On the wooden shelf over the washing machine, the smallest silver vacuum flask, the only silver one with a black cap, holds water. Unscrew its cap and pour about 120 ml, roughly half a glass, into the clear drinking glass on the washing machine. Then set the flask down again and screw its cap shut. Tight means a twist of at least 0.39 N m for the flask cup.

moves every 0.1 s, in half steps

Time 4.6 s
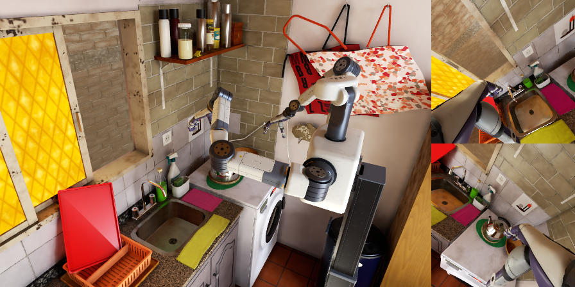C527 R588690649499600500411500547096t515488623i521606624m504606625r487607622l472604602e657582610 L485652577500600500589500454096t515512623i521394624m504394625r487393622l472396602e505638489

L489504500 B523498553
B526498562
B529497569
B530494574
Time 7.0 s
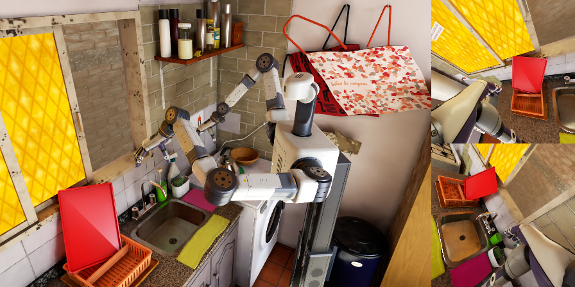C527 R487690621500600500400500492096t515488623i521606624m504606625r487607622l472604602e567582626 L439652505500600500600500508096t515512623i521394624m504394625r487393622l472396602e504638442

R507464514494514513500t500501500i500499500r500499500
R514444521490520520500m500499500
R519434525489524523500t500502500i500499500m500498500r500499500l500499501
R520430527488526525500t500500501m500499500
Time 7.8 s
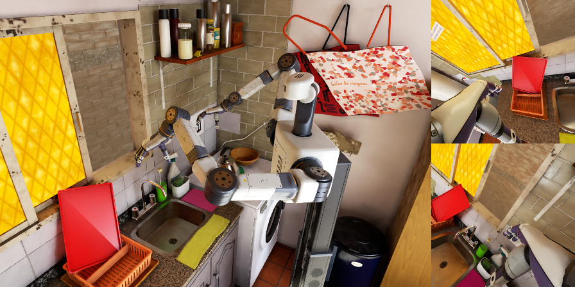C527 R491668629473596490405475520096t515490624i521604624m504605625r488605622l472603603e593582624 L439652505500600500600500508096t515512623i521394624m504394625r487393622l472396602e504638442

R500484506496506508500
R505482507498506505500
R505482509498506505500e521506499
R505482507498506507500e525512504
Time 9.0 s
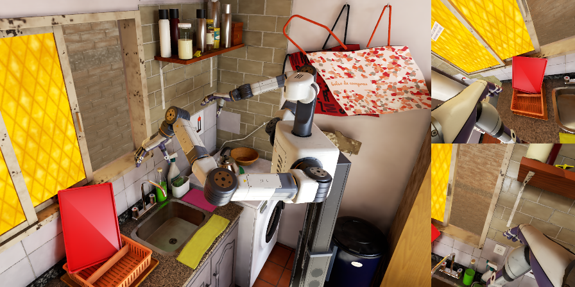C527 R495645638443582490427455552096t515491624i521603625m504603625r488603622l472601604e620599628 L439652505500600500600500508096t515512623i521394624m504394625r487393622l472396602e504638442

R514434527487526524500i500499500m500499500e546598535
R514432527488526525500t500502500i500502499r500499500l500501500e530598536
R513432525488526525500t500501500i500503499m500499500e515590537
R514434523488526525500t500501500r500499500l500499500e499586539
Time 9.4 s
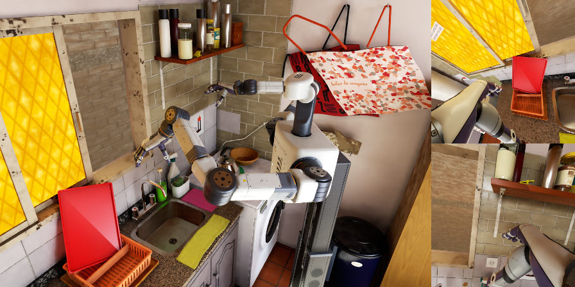C527 R497630643428569495447449568092t515493624i521598627m504602625r488602622l472601604e627619635 L439652505500600500600500508096t515512623i521394624m504394625r487393622l472396602e504638442

R514434523488526525500i500502499m500499500r500499500e486580539
R512432523488526525500m500498500r500499500l500501500e481554530
R510432524485526524500r500499500l500498501e478526522
R512434523487526524500t500501500i500503498r500499500l500501500e476508517
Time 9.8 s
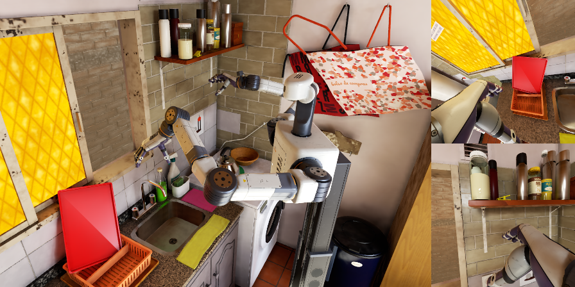C527 R500615649416554504471450581089t515493624i521596627m504600625r488601622l472601604e624631641 L439652505500600500600500508096t515512623i521394624m504394625r487393622l472396602e504638442

R512434523488526525500t500506501i500506498m500499500r500499500l500499501e477498514
R512432523488528525500t500501500i500504498m500499500r500498500
R512432523488528525500
R512434523488526525500t500499500m500499500l500499501
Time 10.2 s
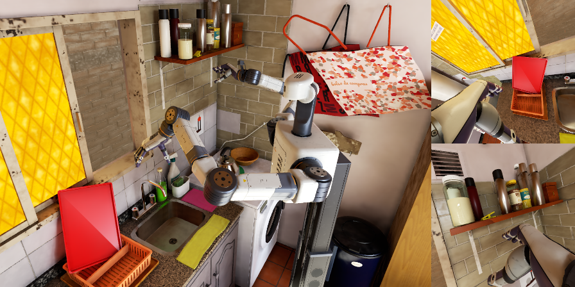C527 R502600654410539517497454589087t515496624i520596627m504599625r488599622l472600605e619630645 L439652505500600500600500508096t515512623i521394624m504394625r487393622l472396602e504638442

R510434524488526525500
R510434524488526525500i501504498m500499500r500499500l500499501
R510434522488526525500m500499500
R510432522488526525500t500504500i500506498m500499500r500499500e455466509
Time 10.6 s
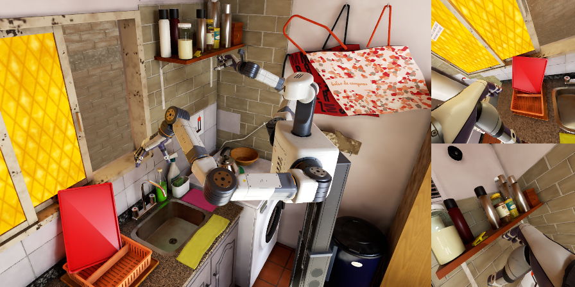C527 R505585660408524531522465591086t515496625i521595627m504598625r488598622l472598606e610626648 L439652505500600500600500508096t515512623i521394624m504394625r487393622l472396602e504638442

R510432522488526525500t500515502i500501500m500496501e457460504
R510432522488526525500t500501500i500504498m500498500r500499500l500499500e460456499
R510432524488526525500i500503498e462452494
R509434525488526525500r500498500e468444486
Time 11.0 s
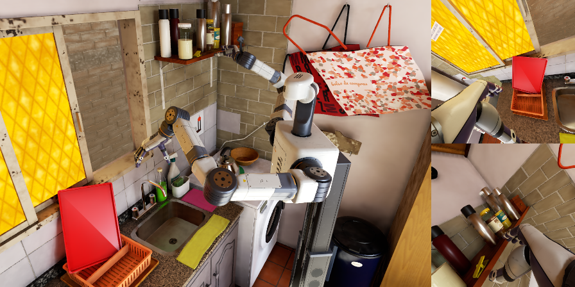C527 R507571665412512547544480587080t515501625i521596627m504596625r488597622l472597606e601616648 L439652505500600500600500508096t515512623i521394624m504394625r487393622l472396602e504638442

R510434522488526525500l500500501e472438480
R509434520488526525500e472438476
R508444516490522520500t500501500i501507498m500499500e477446476
R505458513493516515500t500510501i500503499m500497500
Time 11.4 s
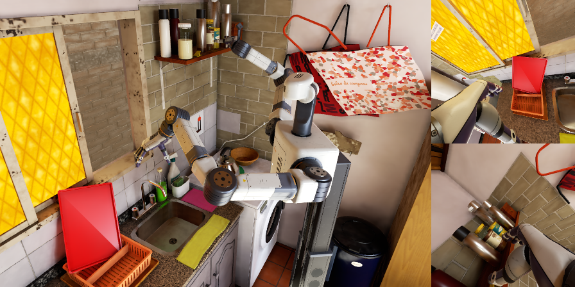C527 R509557670421502562561496579082t515498625i521596627m504596625r488596622l472597606e595603643 L439652505500600500600500508096t515512623i521394624m504394625r487393622l472396602e504638442

R503478508497508510500t500500499i500504498m500499500
R501494504t500497499i500503498m500501500
hold
R501500502t500498500
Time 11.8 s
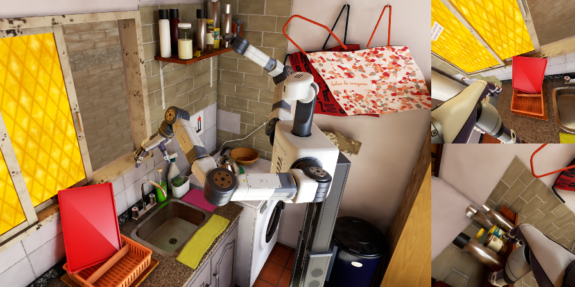C527 R510554672423500564564500577081t515499624i520595627m504595625r488596622l472597606e594601642 L439652505500600500600500508096t515512623i521394624m504394625r487393622l472396602e504638442

R497500503500502500500t500501500i501499498m500499500r500498500l500499500
R485500512500508500500t500509501i500505499m500498500l500499501
R469502526500514500500t500504500i500503498m500496500r500497500l500497501
R452504540500522500500t500501500i500500499
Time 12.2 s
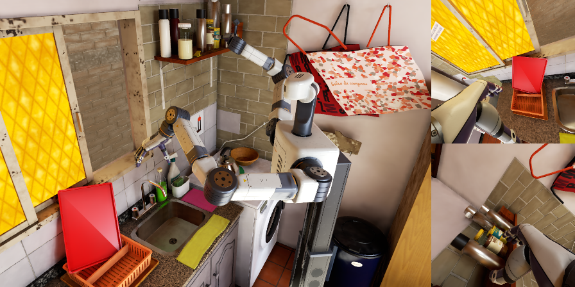C527 R507554674427500568568500573077t515504625i521600626m504593625r488594621l472595607e591599641 L439652505500600500600500508096t515512623i521394624m504394625r487393622l472396602e504638442

R444506551502528499500t500501500i500493499m500496500r500496500l500496502
R440506553502528499500t500501500
R444504551500526500500t500503500i500497498m500497500r500496500l500497501
R455502541500522500500t500504500i500504499
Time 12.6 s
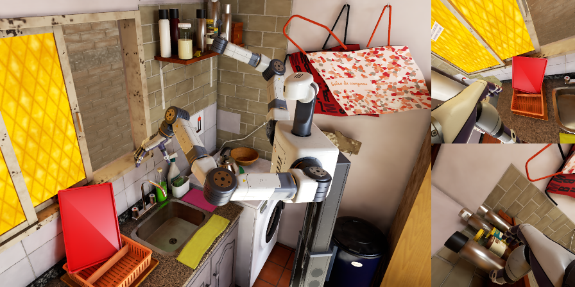C527 R495555686442500581581500558071t515505625i521592626m504589625r488590621l472591609e576591637 L439652505500600500600500508096t515512623i521394624m504394625r487393622l472396602e504638442

R468502530500518500500t500515500i500498501m500495500
R484500516t499500500i500496500m500499500
R498500505t500506500i500493500m500498500
Rt500493499i500497499m500502500
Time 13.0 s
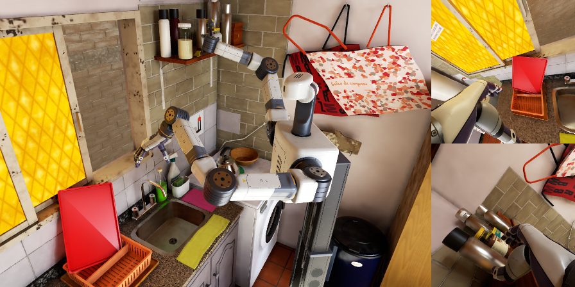C527 R491555690449500586586500551061t515511625i521589626m504586625r488588621l472590609e568589634 L438652505500600500600500508096t515512623i521394624m504394625r487393622l472396602e504638442

Rt500495500
Rt500494500
hold
R496500499
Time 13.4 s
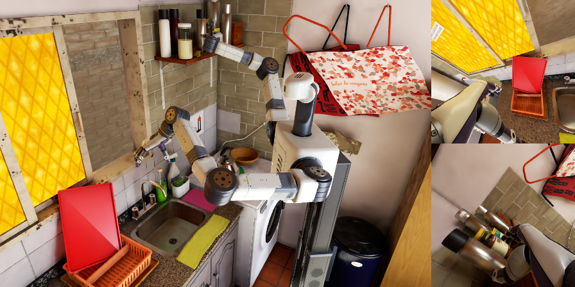C527 R492555690448500586586500552066t515506625i521587625m504588625r488588621l472590609e568589635 L439652505500600500600500508096t515512623i521394624m504394625r487393622l472396602e504638442

hold
hold
hold
R488502521
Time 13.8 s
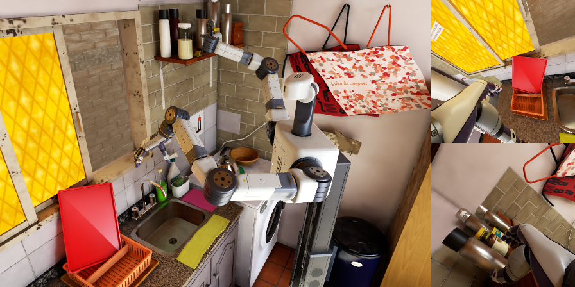C527 R491555690448500586586500552066t515506625i521587625m504588625r488588621l472590609e568589634 L439652505500600500600500508096t515512623i521394624m504394625r487393622l472396602e504638442

R477504542e468514507
R468508554e460518507
R466508554l501499500
R472504546
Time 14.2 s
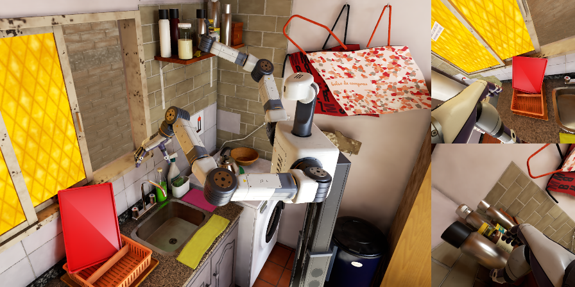C527 R485556700448500586586500552066t515506625i521587625m504588625r488588621l472590609e561592635 L439652505500600500600500508096t515512623i521394624m504394625r487393622l472396602e504638442

R478500535l500501500
R485498529l500501500
R486498526
R489500517
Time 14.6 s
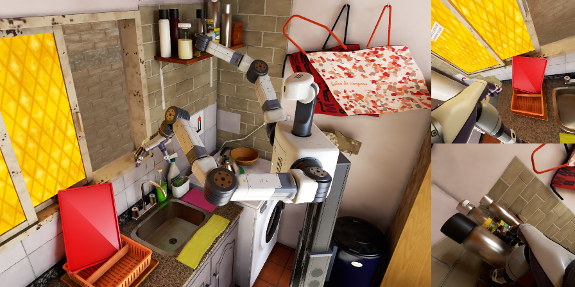C527 R481556707448500586586500552067t515506625i521587625m504588625r488588621l473590609e555593634 L439652505500600500600500508096t515512623i521394624m504394625r487393622l472396602e504638442

hold
hold
Rt500504500i500494500m500495500r500495500l500494501
hold
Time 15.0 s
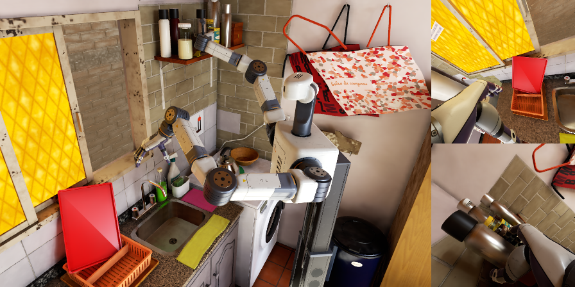C527 R480556708448500586586500552065t515507625i521586625m504587625r488587621l473588609e554593634 L439652505500600500600500508096t515512623i521394624m504394625r487393622l472396602e504638442

Rt500504500i500494500m500495500r500495500l500495500
Rt500504500i500501500m500495500r500495500l500497500
Rt500504500m500495500r500495500l500497500
R497500499t500507500i500495500m500498500r500498500l500496500
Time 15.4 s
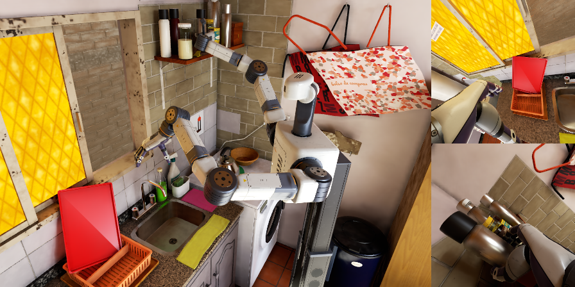C527 R481556708448500586586500552058t515510625i521584625m504582626r488582622l473582610e554593634 L439652505500600500600500508096t515512623i521394624m504394625r487393622l472396602e504638442

Rt502525496i500484499m500493499r500497500
Rt503542488i500476496m500488497r500494499
Rt504546485i500475495m500486496r500493499
Rt504547484i499472494m500483496l500497500
